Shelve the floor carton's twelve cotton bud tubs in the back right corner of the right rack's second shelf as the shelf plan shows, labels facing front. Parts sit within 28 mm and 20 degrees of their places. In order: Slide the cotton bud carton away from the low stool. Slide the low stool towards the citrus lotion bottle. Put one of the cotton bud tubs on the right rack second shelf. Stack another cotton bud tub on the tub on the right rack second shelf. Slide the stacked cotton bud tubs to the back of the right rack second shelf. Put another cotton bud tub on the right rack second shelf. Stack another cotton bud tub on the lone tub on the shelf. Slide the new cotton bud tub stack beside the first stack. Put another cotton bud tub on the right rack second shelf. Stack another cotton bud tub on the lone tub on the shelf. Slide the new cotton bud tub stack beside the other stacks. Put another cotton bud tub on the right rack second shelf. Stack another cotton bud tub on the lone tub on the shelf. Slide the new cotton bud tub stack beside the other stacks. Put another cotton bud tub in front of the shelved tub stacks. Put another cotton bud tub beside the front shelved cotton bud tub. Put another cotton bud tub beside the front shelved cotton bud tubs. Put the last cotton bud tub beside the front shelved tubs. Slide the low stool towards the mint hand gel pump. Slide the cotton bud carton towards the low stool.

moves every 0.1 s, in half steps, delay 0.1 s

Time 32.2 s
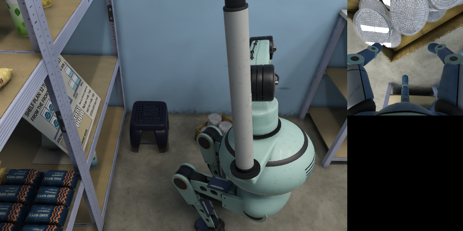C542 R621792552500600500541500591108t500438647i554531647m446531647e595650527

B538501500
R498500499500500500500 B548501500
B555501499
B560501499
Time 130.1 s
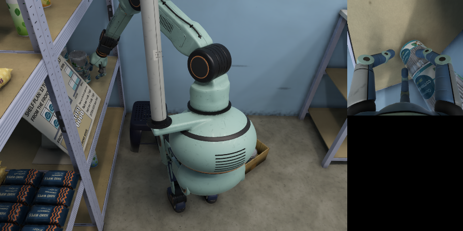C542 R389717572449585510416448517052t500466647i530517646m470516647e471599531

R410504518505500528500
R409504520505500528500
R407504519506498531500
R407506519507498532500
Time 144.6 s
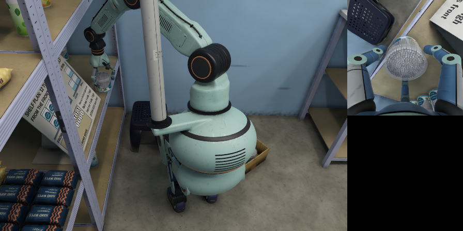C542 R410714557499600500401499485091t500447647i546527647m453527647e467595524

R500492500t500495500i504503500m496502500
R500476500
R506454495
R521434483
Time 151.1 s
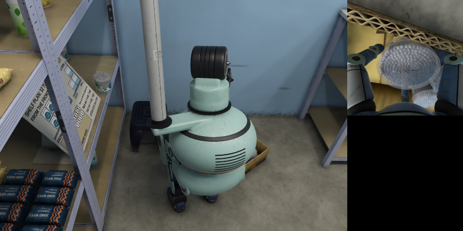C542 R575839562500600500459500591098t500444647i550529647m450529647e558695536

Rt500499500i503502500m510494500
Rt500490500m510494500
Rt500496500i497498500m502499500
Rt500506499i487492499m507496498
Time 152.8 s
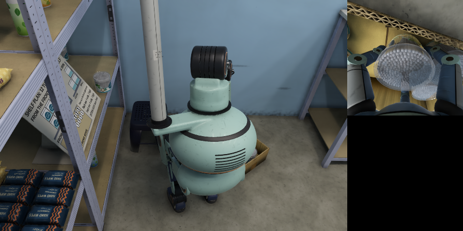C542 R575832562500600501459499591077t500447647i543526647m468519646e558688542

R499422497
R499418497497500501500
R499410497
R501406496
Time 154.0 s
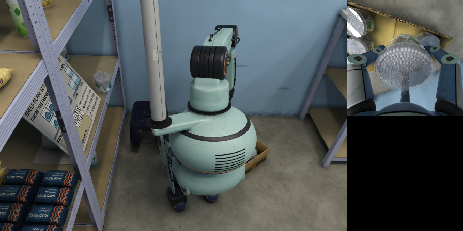C542 R575800562500600500459500591077t500447647i544525647m468519646e561651557

R451460525501492503500
R431444530498490506500
R417432533498488506500
R409426527497486505500
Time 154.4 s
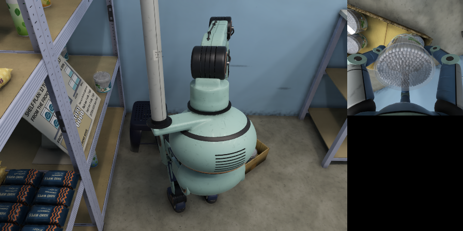C542 R563790568497600499453499588077t500447647i544525647m468519646e554643560

R405422522497484505500
R402422515495484504500
R402424508495484504500
R402422505496484502500
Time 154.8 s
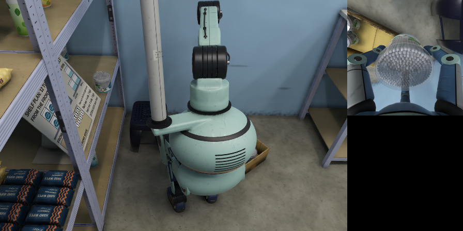C542 R542773573495600496443500582077t500447647i544525647m469519646e539627562

R403424499497484501500i484487497m511496497
R399424496499482502500
R398424493500482500500
R400426490501482498500
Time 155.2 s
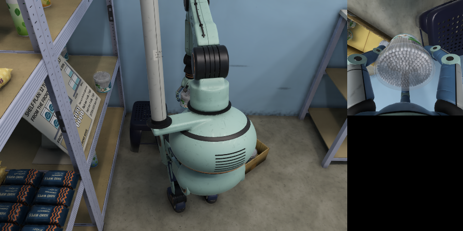C542 R520756572495600495433501574077t500447647i544525647m469519646e523610559

R398430486502482501500
R396432485502484501500
R395434483501484503500
R395436479501486503500
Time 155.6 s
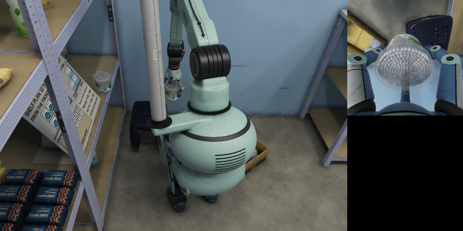C542 R498740570497600496423500564077t500447647i544525647m469519646e508595551

R395438476501488503500
R393436472499490502500
R397438470499492502500
R396436467499492502500
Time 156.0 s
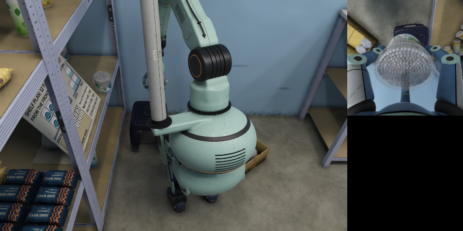C542 R475726564496600496418499557077t500447647i544525647m469519646e498585541

R400436465498492499500
R402434462498492499500t501513498m510495497
R405432459500494500500
R406430457501496498500
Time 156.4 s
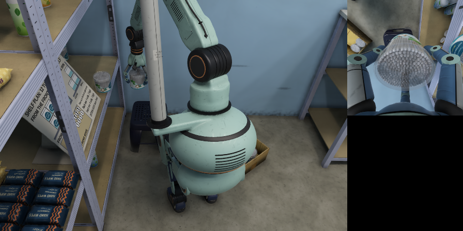C542 R453712556497600496415500552077t500447647i544525647m469519646e490576530

R406428457502496497500
R407432463504496498500
R402448484504498498500
R399470508
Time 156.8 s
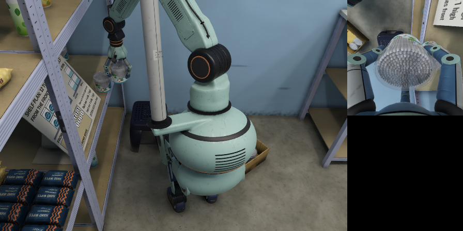C542 R432697548500600499413500550077t500447646i544525647m469519645e485571520

R411496531500500500500
R429514543
R448520540
R461518532
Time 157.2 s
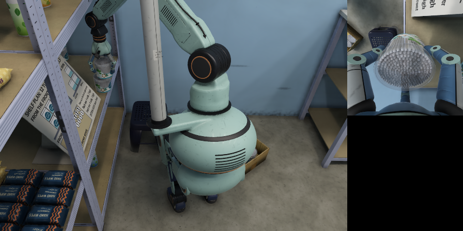C542 R414697555501600499413501550077t500447646i544525647m469519645e475581520

R474514521
R485512511
R495510504502500501500
R499506502
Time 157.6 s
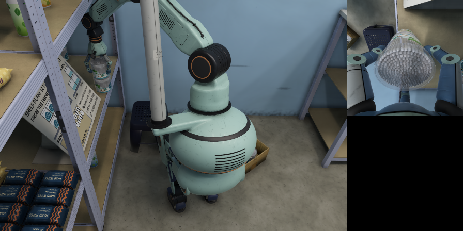C542 R409700559500600499413501550077t500447646i544525647m469519645e471588523

hold
R500500500
R500500500
hold
Rt501510499i487490498m507497498
R500500500t500503500i496497500m503499500
Rt500499500i501501500m499500500
Rt500497500i503501500m497502500
Rt500495500i504502500m496503500
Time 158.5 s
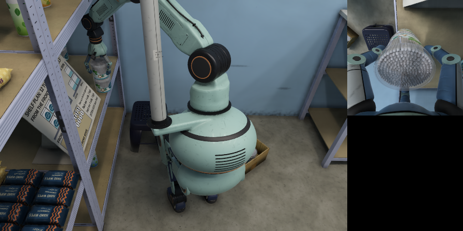C542 R409701559500600500413500550080t500446646i546526647m468520646e470589523

Rt500492500i507504500m483510500
Rt500496500i504503500m485508501
Rt500501500i501501500
R501500498t500502500i500501500m494503500
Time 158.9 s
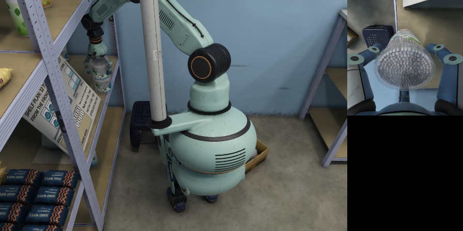C542 R409701559500600500413500550100t500439646i551529647m453528647e470589523

R502500489i501500500
R502498482i501500500
R502482487501500503500
R501466496500500507500m499500500
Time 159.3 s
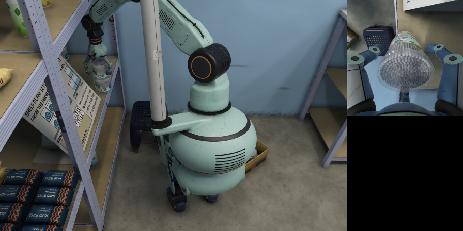C542 R409700557500600500413500550101t500441646i551529647m450530646e471587522

R503444499500498517500
R506432499501494530500
R513434499502488540500
R522446500505482542500t500506500i495497500m505497500
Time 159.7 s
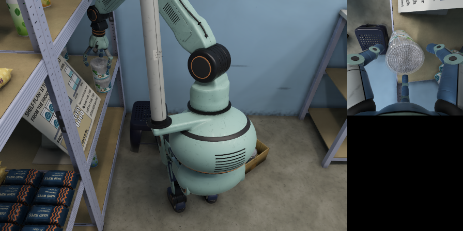C542 R409688556482598501413484547101t500441646i551529647m449529646e478576520

R539468500508478535500t500512500i490494500m511494500
R553490500510476524500i490494500m511494500
R562502501510474514500t500507500i490494500m510494500
R563508500511474505500t500506500i491495500m504497500
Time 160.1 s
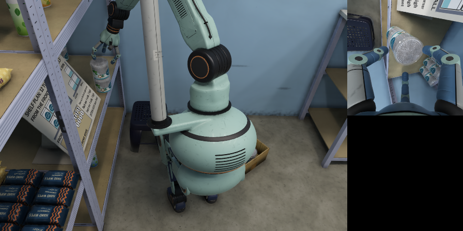C542 R418682556460592502413461530080t500452646i543524647m459524646e492565518

R554528499512474496500t500504500i495498500m504497500
R541554497510474490500t500504500i496498500m504498500
R522580500508480488500t500501500m502499500
R504598501505484489500t500505500i493496499m506497499
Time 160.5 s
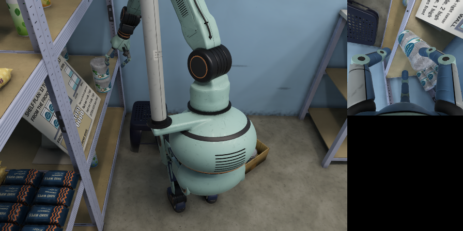C542 R429690556462593502408462510068t500457646i536521647m464521647e496564519

R493600500503490492500t500503500i499499500m501499500
R488596499t500505499i494496499m507496499
R490574500t500500501i502501500m499501500
R493550500502500501500t500499500
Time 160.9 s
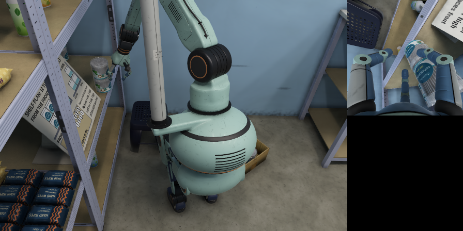C542 R428712556466594501406466504058t500461646i531518646m468518646e486577527

R488524499m497502501
R478506500
R470500501
R463500501
